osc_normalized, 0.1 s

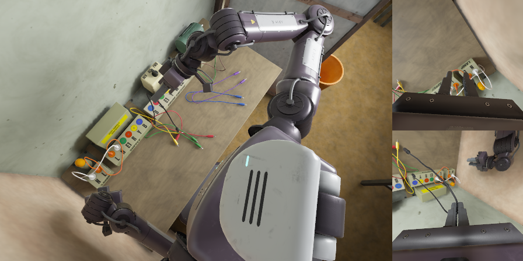R 407 -103 1297, 27 70 -66, -22 72 66, 3. L 386 249 1050, 21 0 -98, 68 71 15, 24. Base. Camera 173 60 1939, 11 -23 -97, -80 -59 5

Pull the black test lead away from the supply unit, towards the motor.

[0.000, 0.000, 0.000, 0.000, 0.000, 0.000, 0.99, 0.000, 0.000, 0.000, 0.000, 0.000, 0.000, 0.57, 0.000, 0.000, 0.000]
